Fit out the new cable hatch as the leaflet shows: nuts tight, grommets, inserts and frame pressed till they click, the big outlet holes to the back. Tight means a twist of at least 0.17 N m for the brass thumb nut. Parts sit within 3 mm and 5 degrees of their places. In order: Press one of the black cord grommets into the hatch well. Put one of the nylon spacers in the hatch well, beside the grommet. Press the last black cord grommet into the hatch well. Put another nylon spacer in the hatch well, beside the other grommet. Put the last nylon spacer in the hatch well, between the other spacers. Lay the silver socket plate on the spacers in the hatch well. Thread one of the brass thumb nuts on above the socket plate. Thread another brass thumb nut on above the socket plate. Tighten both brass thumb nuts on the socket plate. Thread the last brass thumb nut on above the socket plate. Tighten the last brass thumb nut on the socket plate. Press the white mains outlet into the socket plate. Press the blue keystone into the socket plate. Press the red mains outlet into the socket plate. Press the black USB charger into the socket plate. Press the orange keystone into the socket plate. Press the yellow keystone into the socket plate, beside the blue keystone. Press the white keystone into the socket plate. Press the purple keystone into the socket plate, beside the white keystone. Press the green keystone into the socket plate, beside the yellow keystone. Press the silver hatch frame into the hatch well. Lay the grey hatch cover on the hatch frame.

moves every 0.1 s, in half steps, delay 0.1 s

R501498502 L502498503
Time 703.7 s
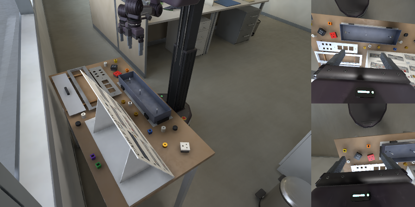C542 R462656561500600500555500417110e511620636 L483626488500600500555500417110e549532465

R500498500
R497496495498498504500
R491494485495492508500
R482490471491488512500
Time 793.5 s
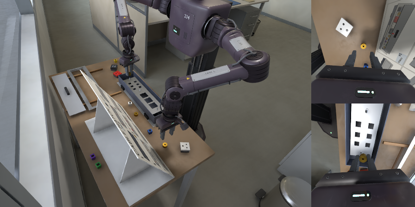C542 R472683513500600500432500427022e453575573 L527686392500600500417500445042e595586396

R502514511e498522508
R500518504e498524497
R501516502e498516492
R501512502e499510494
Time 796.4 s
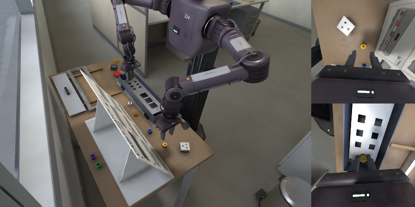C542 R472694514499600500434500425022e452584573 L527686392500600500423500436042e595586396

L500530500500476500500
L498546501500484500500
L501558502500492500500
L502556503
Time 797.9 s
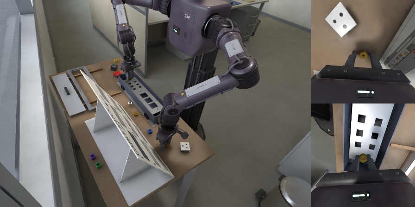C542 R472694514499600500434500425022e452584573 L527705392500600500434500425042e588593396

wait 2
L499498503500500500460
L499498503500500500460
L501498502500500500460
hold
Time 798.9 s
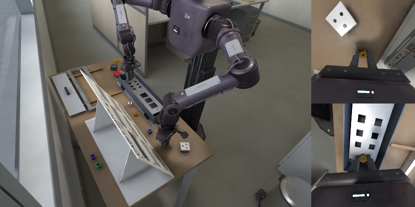C542 R472694514499600500434500425022e452584573 L527705393500600500434500425023e588593396

L491448540500478500500
L487418568500464500500
L485410595499450498500
Re500506496 L480424617499434498500e469484500
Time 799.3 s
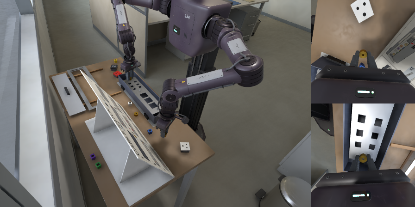C542 R472694514499600500434500425022e452584573 L525691404499600500452500412023e591590396

L475452632502426499500e443494499
L475480637502426499500e420504504
L479494625502432499500e414502508
Re500502500 L482498602500444500500e419492514
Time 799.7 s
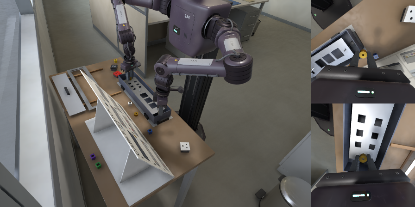C542 R472694514499600500434500425022e452584573 L520683432500600500504500400023e581588396

L488500573500460500500e436496513
L493506546503474501500e461504509
L498512524503486501500
L501516509500494500500
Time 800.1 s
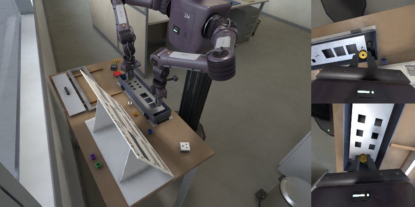C542 R472694514499600500434500425022e452585573 L517684446500600500531500405023e567588399

L501518502
L500516500
L500510500
hold
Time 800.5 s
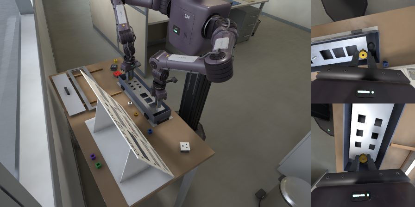C542 R472694514499600500434500425022e452585574 L517688446500600500532500405023e566590399

hold
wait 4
L501504502
L501512502
L503514501
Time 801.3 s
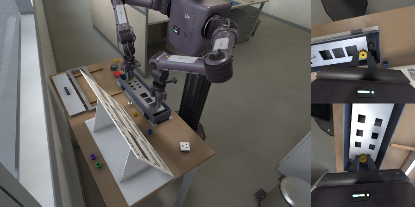C542 R472694514499600500434499425022e452585574 L517688446500600500532500405023e566591399

L503514501
L501514502
L501514502
L501514502
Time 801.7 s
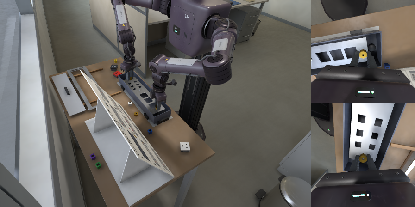C542 R472694514499600500434500425022e452585574 L517692446500600500532500405023e565593399

L501512502
L501508502
hold
hold
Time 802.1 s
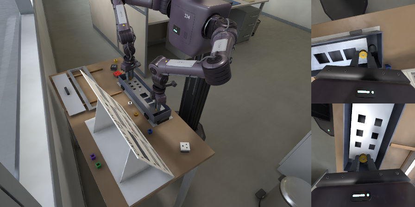C542 R472694514499600500434499425022e452585574 L517694446500600500532500405023e565594400

R501504502500546500500 L501504502500546500500
R501502502500592500500e499516503 L501504502500594500500e489484502
R501502502500608500500 L501502502500610500500
R501504502500610500500 L501502502500610500500
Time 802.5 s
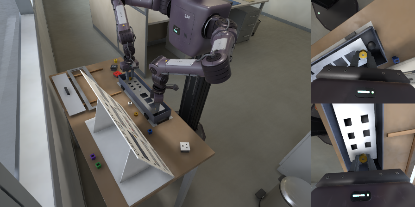C542 R472694514500600500405500470022e452587575 L517694446500600500477500403022e564591400

R501504502498612501500 L501502502500610500500e488484503
R501504502498612501500e501514506 L501502502500612500500
R502504503500612500500 L501502502500612500500
R502504503500612500500 L501504502500612500500e485482507
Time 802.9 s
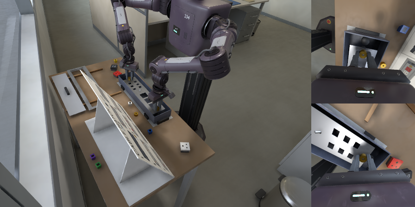C542 R472694514500600500409500542022e452590577 L517694446500600500418500443022e562588400

R502504503500612500500 L501504502500612500500
R502504503500610500500 L501504502500612500500
R502504503500610500500 L501504502501612502500e497500502
R502504503501612502500e501514502 L501504502501612502500
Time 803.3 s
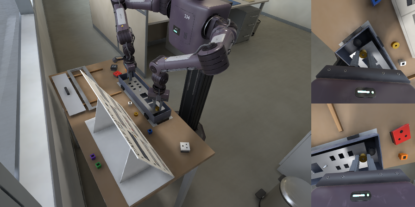C542 R471694514500600500470500595022e453594579 L517694446500600500403500524022e560584401

R502504503501612502500 L501504502500610500500e498508501
R502504503500610500500e503516505 L501504502500610500500
R502504503500610500500 L502504503501612502500e498504501
R504504502500612500500e503510501 L502504503500612500500e502510499
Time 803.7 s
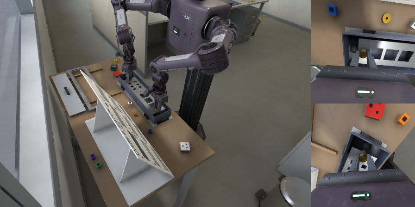C542 R471694515500600500560500580022e454598580 L517694446500600500463500593022e559583402

R504504502500612500500 L501504502500610500500
R504504502500610500500 L501504502500610500500e502508499
R504504502499610503500e503516501 L501504502500610500500
R504504502501610502500e500498496 L501504502502610499500e501506502
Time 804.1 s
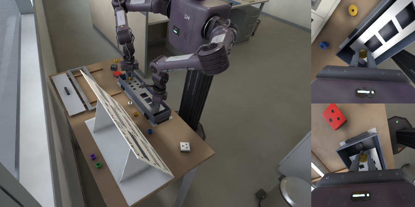C542 R472694515499600500600501508022e454601582 L517694446500600500545501590022e560584402

R504504502500610500500e498490492 L501504502500610500500
R504504502500610500500 L501504502500610500500e495500503
R504504502500612500500 L501504502500612500500e503510498
R503504501500604500500 L501504502500612500500
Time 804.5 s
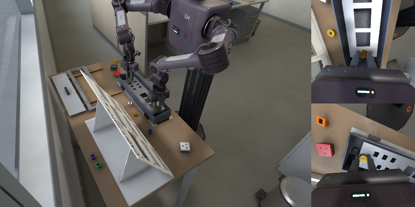C542 R472694515500600500573500431022e454601581 L517694446500600500597500526022e560584401

R503504501500564500500 L501504502500610500500
L501504502500602500500
R504504502500504500500 L501504502500564500500
hold
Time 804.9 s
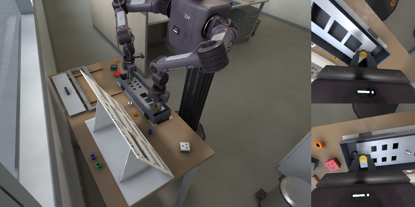C542 R472694515500600500551500414022e454602581 L517694446500600500592500461022e559582402

hold
hold
R504504502500500500510 L503504501500500500510
R503504501500500500509 L503504501500500500509
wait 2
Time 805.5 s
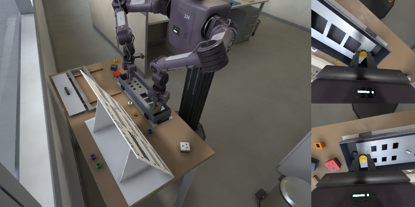C542 R472694515500600500550500413028e454602581 L517694446500600500590500457022e559581402

R501498502 L501500502
hold
R501496502498474501500 L502496503500474500500
R500496500500430500500e497488495 L501496502500426500500
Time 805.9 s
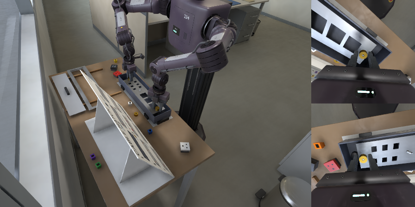C542 R472695515500600500550500413031e455602582 L517695446500600500590500457031e558582402

R500496500500402500500 L503496501500396500500
R502498499500394500500 L502498499500388500500
R503498501500394500500e497486490 L502500499500386500500
R503498501500392500500 L501500502500384500500
